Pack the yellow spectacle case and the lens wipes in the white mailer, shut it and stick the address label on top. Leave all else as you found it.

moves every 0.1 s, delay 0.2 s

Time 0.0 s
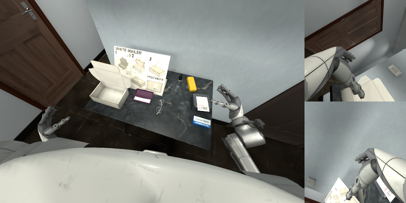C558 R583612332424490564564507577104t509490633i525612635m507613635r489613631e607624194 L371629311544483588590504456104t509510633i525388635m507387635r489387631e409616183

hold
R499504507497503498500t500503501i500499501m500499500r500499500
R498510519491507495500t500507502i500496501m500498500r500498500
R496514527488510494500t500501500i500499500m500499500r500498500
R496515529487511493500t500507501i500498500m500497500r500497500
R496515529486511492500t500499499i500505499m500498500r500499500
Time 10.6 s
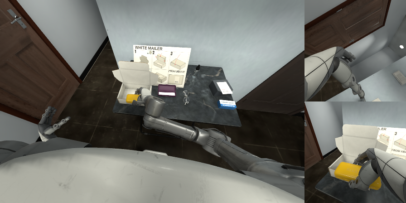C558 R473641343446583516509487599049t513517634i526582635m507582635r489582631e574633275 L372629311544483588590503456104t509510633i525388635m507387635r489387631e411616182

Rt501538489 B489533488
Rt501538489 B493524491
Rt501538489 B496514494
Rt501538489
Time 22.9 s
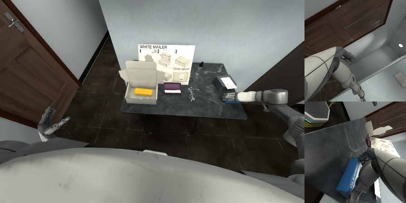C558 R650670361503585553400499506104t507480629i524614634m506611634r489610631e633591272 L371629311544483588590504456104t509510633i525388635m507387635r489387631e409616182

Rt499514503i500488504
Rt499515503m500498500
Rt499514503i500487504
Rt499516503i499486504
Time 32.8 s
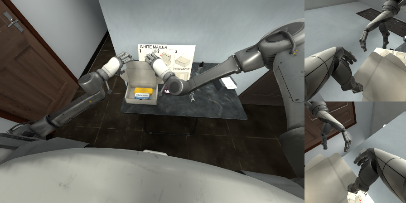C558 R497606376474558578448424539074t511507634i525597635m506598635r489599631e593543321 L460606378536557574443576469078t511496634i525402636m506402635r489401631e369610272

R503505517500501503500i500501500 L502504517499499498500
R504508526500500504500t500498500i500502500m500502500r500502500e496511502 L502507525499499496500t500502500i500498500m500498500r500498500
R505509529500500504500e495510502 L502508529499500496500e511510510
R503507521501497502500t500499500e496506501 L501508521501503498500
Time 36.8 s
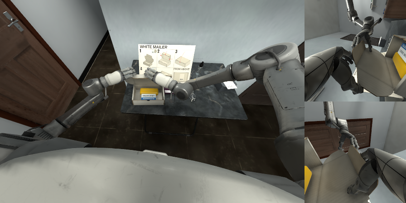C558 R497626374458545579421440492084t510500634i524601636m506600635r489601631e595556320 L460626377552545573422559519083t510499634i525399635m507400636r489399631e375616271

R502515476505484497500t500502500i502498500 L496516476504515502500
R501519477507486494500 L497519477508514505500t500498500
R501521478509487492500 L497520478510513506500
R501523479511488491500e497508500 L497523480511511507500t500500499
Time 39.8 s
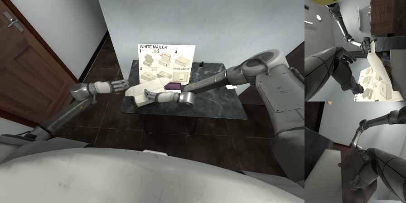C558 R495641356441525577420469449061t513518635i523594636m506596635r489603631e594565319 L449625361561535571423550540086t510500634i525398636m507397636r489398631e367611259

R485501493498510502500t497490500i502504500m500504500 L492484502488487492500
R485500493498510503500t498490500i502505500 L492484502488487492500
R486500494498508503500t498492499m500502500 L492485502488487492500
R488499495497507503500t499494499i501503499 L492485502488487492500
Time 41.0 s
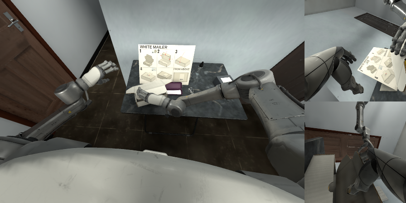C558 R487639355457535583415452476086t510501634i525603635m506602635r489603631e596577314 L438610365537558573439574473086t510500634i525398636m507397636r489398631e360605248

L500499499500500500500
hold
R501498500 L502500497499499500500t500498500i500501500m500501500r500502500
R500489504498501502500i500498500 L510505490495496496500t500497500
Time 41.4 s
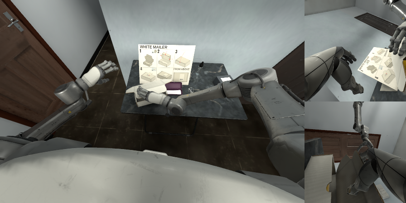C558 R487639355457537582416452477086t510500634i525603635m506602635r489603631e597576314 L438610365537557573439574473086t510500634i525398636m507397636r489398631e360605248

R499479508496502503500 L517510483491492493500t500489501i499506501m500503500r500504500
R499474512493502505500 L521513479489491491500t500498500i500502500
R499474514492503506500e501484505 L521514478488491491500t500498500i500503500m500505500r500504500
R500476516491503507500i500501500 L521514478488490491500i500502499
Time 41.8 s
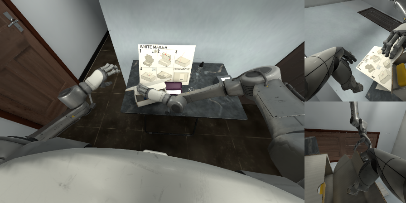C558 R487632358457540581417447482085t510500634i525601635m506602635r489603631e598572315 L443614359536562570448575459076t511494634i525402636m507400636r489401631e364609243

R501477518490503507500i500501500 L520514479488490491500t500493500i500502500m500502500r500503500
R502478519490503507500 L520515480488491491500t501479499i499509500m500505499r500503500e520519488
R502479520490504507500 L521515482488491491500t500500499i500502500m500503500r500503500e522519490
R501481521490504507500 L521515485488491491500t500503500i500503500m500505500r500503500e525521492
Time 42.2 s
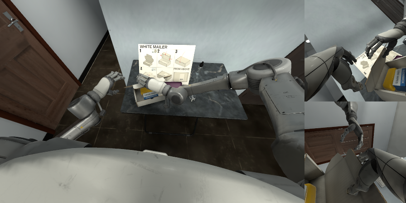C558 R487623366456547577422437494085t510500634i525602635m506602635r489603631e599566316 L451621350535570563466572439064t513486634i525407636m507404635r489405631e372617237

R501482522491504507500 L521516488488491491500t499505500m500501500e528522494
R501484523491503507500 L521517491488490491500t500499500i500503500m500504500r500504500e530523496
R501486522491503507500 L521517494488490491500t500493500m500501500r500505500
R501491514494502504500t500500499 L521517497488491491500t500499500i500501500m500501500r500501500
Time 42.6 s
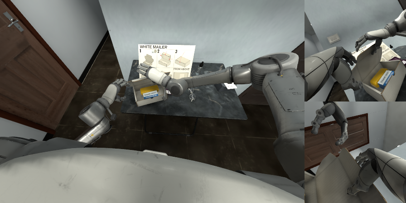C558 R487616376455554571429430508086t510500634i525602635m506602635r489603631e598562318 L460628345537575555485563424062t512488634i525410636m506409635r489409631e384627233

R501496504 L521517499488491491500t500497500i500503500m500503500r500503500
L521518500488491491500t500498500i500505500m500505500r500504500
L521518502488490491500t501496500m500505500r500505500
Rt500500501 L521519503488490491500t501496500i500505500m500505500r500504500
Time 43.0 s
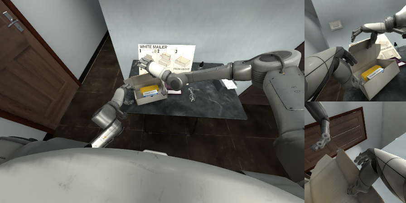C558 R487614380454556569432428513086t510500633i525602635m506602635r489603631e598561318 L469636345541579547505549413055t513484634i524414636m506412635r489413631e399636232

L521519504488491491500t500494499i500504499m500502499r500505500
L520519504488491491500t501482497i500511498m500505499
L519517503489491492500t500500501i500502500m500503500r500502500
R500499499 L512510501493494495500t500498500i500502500
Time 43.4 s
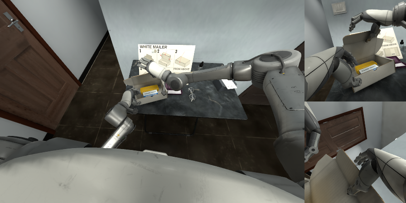C558 R487614380454556569432428513086t510500634i525602635m506602635r489603631e598561318 L478645346546580538523531408039t515475633i524421635m506417635r489419631e416642233

Lt499507501i500497501m500501501
hold
hold
hold
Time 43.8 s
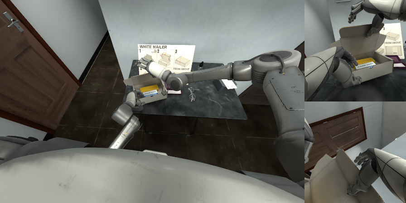C558 R487614380454556569432428513086t510500634i525602635m506602635r489603631e597561318 L481648347548580536529524407040t514477634i524421635m506420636r489420631e422643233

hold
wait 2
L503501505497500500500t501497500i500503500m500504500r500503500e498501517
L507503511493500500500t500493499i500504499m500503499r500507500e495502532
L509505514492500500500t500499500i500501500m500501500r500501500e498502534
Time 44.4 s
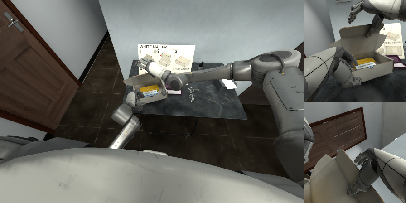C558 R487614380454556569432428513086t510500634i525602635m506602635r489603631e598561318 L481648347548581535529524407041t514478634i524421635m506420636r489420631e422643235

L508507512493500501500t500498500i500502500m500503500r500502500
L507508507495500501500t500498500i500503500m500505500r500504500
L506510503t500497500i500504500m500505500
L505511501t500497500i500504500m500505500r500505500e499500504
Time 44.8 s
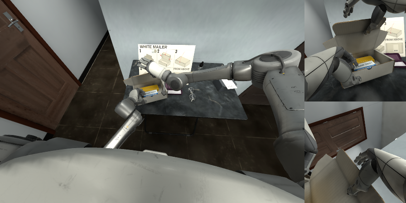C558 R487614379454556569432428513086t510500634i525602635m506602635r489603631e598561318 L484651352547584527529514405033t515474634i524424635m506425635r489424631e423644245

L504511500i500504500m500505500r500505500e494499504
L502507500t500497500i500504500m500505500r500505500
Rt500500499 Li500504500m500505500r500505500
Lt500497500i500504500m500505500r500505500
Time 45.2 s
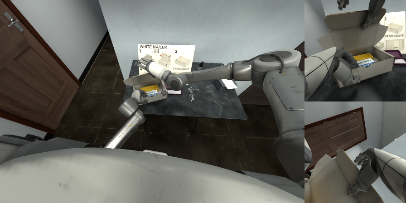C558 R487614380454556569432428513086t510500634i525602635m506602635r489603631e598561318 L486655353547584526529513405024t515471634i524430635m506431635r489431631e422644247

Lt500497500i500504500m500505500r500505500
Lt501497500i500504500m500505500r500505500
Rt500500501 Lt501497500i500504500m500505500r500505500
Lt501497500i500504500m500505499r500505500
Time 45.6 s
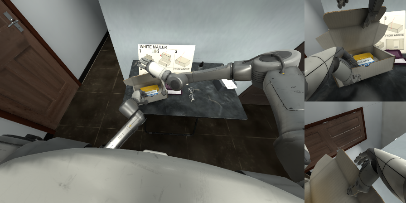C558 R487614379454556569432428513086t510500633i525602635m506602635r489603631e598561318 L486656353547584526529513405015t516467634i524435635m506438635r489437631e422644247

Lt501497501i500504500m500505500r500505500
Rt500501500 Lt501496501i500505500m500501500
L500499499500500499500t501496500i500505500
R497501496501500498500 L498499498501500497500t501494500i500505500
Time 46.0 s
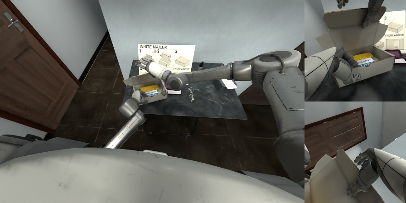C558 R487614379454556569432428513087t510499634i525602635m506602635r489603631e598561318 L486656353547584526529513405006t516464634i525440635m506443636r489443632e422644247

R493503494502500496500 L497499497503500496500t501494500i500500499m500499500
R491501491502500495500 L496499496504500495500t500497499i500503499m500501499
R492499489502501496500 L495499496504500495500t502483493i498511495m500505497r500504500
R494499489501502498500 L492500497503502497500t503471486i496519492m499509496r500505498
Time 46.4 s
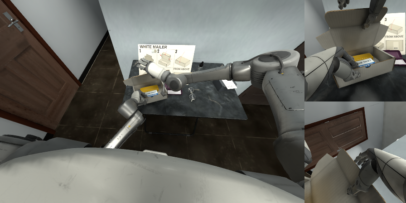C558 R485615378456556570429430512086t510500634i525602635m506602635r489603631e596561318 L486656352551582528529514405001t517459635i525442636m506442635r489444632e420644243

R496501491501504500500 L490501497503504500500t504464481i495522489m499510495r500507497
R495501494501506500500e493506502 L488501498502506500500t504466482r500507497
R493500495500507500500 L486501498502506500500t504467483i496523489r500505497
R492499495500507501500 L484501498502507501500t504467483r500505498
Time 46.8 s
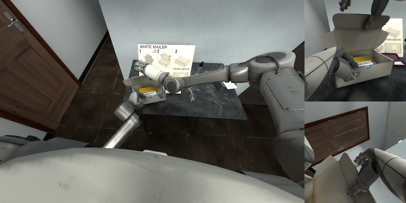C558 R483616375461556573428432514086t510500634i525602635m506602635r489603631e595563319 L483656351554579529526517405000t517457634i524443636m506445634r489446631e413642241

R493500495500508502500 L484501497502508501500t503467483
R494501495500508502500 L484501498501508501500t503467483
R495502495500508502500 L484502498501508502500t503467483
R498502495500508503500 L486502499502507503500t503467483r500506497
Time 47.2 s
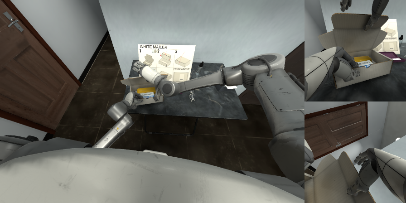C558 R480616374468556576431431522086t510500634i525602635m506602635r489603631e591567319 L476657351556579525515519403000t517457634i525443636m506445634r489447631e401637243

R499502495500507504500 L488502498502507503500t503467483
R501501496500507505500 L490502498501506504500t503467483
R503500498501506505500e497510498 L491502498501505504500t503467483
R506501500501504505500 L494503498501504504500t503467483
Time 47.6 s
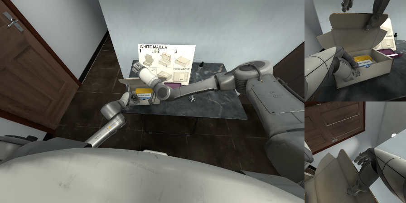C558 R479617372474556579437428530086t510500634i525602635m506602635r489603631e589574318 L471658350555581520504522402000t517457634i525443636m506445634r488447631e390632245

R507501501501503504500 L496503498502503505500t503467483
R509501501500502504500 L500502498502502504500t503467483
R509500501500500504500 L502502498501501504500t503467483
R506499501 Lt502467483m500508496
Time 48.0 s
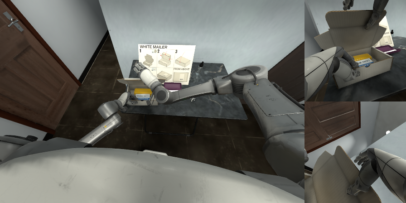C558 R482618373475553581444424533086t510500634i525602635m506602635r489603631e590577317 L468660350551584519497524403000t517457634i525443636m506445634r488447631e387630246

R503499501500500501500 Lt502467483i495523488
Lt502467483
Lt502467483
Lt502467483
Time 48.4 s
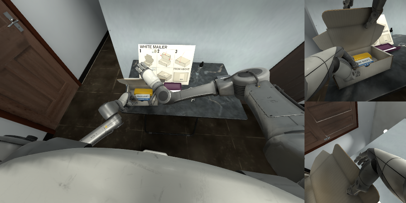C558 R483618373473553581446422533086t510500634i525602635m506602635r489603631e591577316 L468661350549585519496524403000t517457634i524443636m506445634r488447631e387630247

Lt502467483
L501499499t502467483
Lt502467483
Rt500499499 Lt502467483
Lt501467483
Lt501467483
Rt500500501 Lt501467483
R506498502500498500500 Lt501467483r501506497
R515496509500496500500 L501499499501501500500t501467483
R522494516499496500500t500501500e517483498 L501499499501502501500t501467483
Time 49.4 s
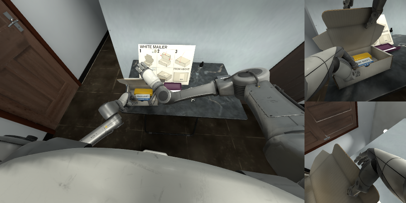C558 R483618373473553580446422533087t510499634i525602635m506602635r489603631e592577316 L468661350549585519496524403000t517457634i524443636m506445634r488447631e387630247

R524493520498499501500e514483499 L501499499500503501500t501467483
R522494522498502501500 Lt501467483
R519495523499503500500 L500499500500502500500t500467483
R517497522501502500500 L500499499500503500500t500467483
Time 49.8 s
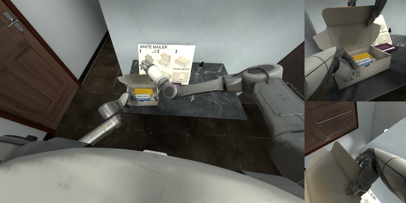C558 R492616381470554579446423533086t510500634i525602635m506602635r489603631e598571315 L468661350550585518493524403000t517457634i524443636m506445634r489448631e385629248

R515500521502502500500e500497501 L501499499500503501500t500467483
R510502514503498497500 L501499499500502501500t500468483i496524488
R503500502504491494500 Lt500467483r500504498
R500500493504487492500 Lt500467483
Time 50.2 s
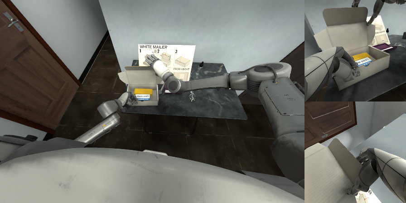C558 R498616390473553580446423533086t510500634i525602635m506602635r489603631e599569315 L468661350550585516490524403000t517457634i524443636m506445634r489449631e383627250

R499500490504485491500 Lt500467484
R499501490504486492500 Lt500468484
R500504488505487495500 L500499499t500467484
R500505486506488497500e498488503 Lt500467484
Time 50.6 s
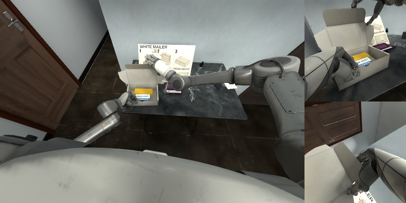C558 R498616388464552578433428518086t510500634i525602635m506602635r489603631e601562316 L468661350551585516490524403000t517457634i524443636m506445634r489449631e383627250

R501506486506489498500t500501500 Lt499467484
R500506487506489497500 Lt499467483m500507497
R500507488505490497500 Lt499467483
R500508489505491496500 Lt499467483
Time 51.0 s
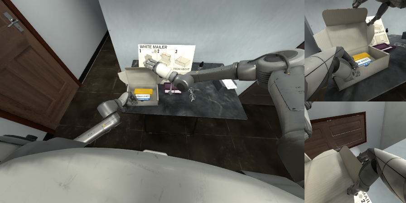C558 R498618383454547575428430500086t510500634i525603635m506602635r489603631e600559317 L468661350551585516490524403000t517457634i524443636m506445634r489449631e383627250

R500508489506492496500i500498501 Lt499467483
R500510489506492496500 Lt499467483
R500512490507493496500 Lt499467483
R502507492505498496500t500499499i501496500 Lt499468484
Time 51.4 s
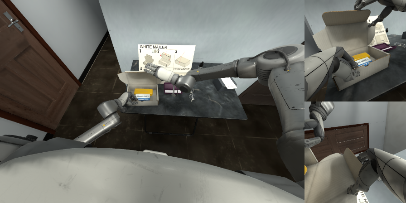C558 R497621379448544573425435486086t510501634i524604635m506602635r489603631e599557318 L468661350551585516490524403000t517457634i524443636m507446635r489449631e383627250

R505497493502505499500 Lt499468484
R508488494500510501500 Lt499467483
R510484493500512502500t500498500i501496501 Lt499468483
R513482493500510504500 Lt499468484
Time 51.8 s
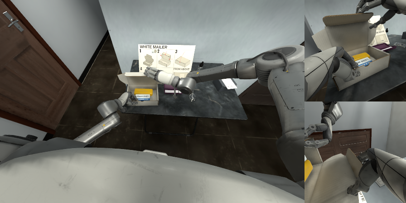C558 R499622376450542576423438484085t511501633i525602635m506602635r489603631e603559315 L468661350551585516490524403000t517457634i524443636m507446635r489449631e383627250

R519480494499507507500i500499500 Lt498468484m499507496
R518484495499504506500t500500501i500502500 Lt498468484
R510492497 Lt498468484
R502498498501500502500 Lt498468484
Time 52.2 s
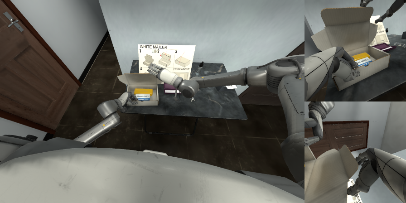C558 R505615375458540581426433495085t510499633i525599636m506602635r489603631e612560310 L468661350551585516490524403000t517457634i524443636m506446635r489449631e383627250

R500499499501500501500t500501500 Lt498468484
Lt498468484
Lt498468484
R503499500500500501500i499501500r500499500 Lt498483493i498512495m500504498r500502499
